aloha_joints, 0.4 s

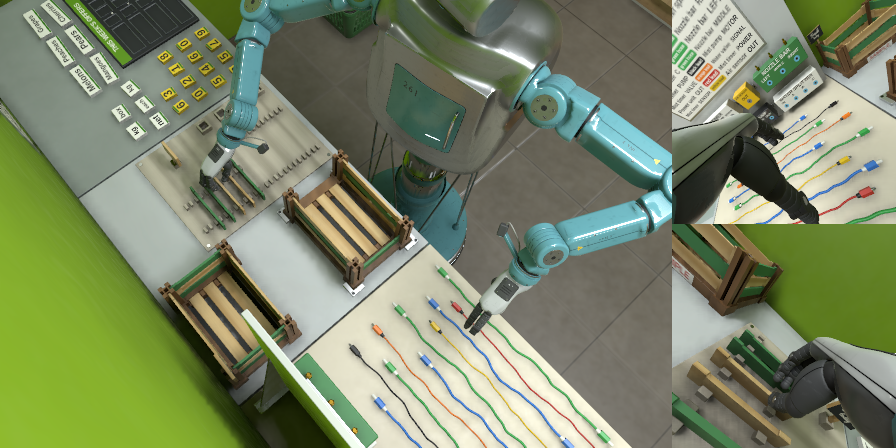R joints 38 57 -56 97 25 -51 59, 517 -356 52, 8 -1 -100, 98 -16 8, 15, tips 15 31 124, 24 62 125, 7 62 125. L joints 34 92 -40 127 60 -53 47, 407 389 219, 0 0 -100, -100 0 0, 96, tips 15 12 123, 21 -106 124, 4 -106 125. Torso joints 410. Base. Camera 868 335 1476, -30 -24 -92, -64 77 0
[0.594, 1.609, -0.695, 2.216, 1.043, -0.929, 0.813, 1.00, 0.015, 0.012, 0.123, 0.021, -0.106, 0.124, 0.004, -0.106, 0.125, 0.656, 0.995, -0.976, 1.687, 0.435, -0.888, 1.038, 0.16, 0.015, 0.031, 0.124, 0.024, 0.062, 0.125, 0.007, 0.062, 0.125, 0.410, 0.000, 0.000, 0.000]

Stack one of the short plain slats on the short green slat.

[0.593, 1.609, -0.696, 2.217, 1.043, -0.929, 0.814, 1.00, 0.015, 0.012, 0.123, 0.021, -0.106, 0.124, 0.004, -0.106, 0.125, 0.622, 0.962, -0.979, 1.645, 0.374, -0.863, 1.066, 0.16, 0.015, 0.031, 0.124, 0.024, 0.061, 0.125, 0.007, 0.062, 0.125, 0.410, 0.000, 0.000, 0.000]
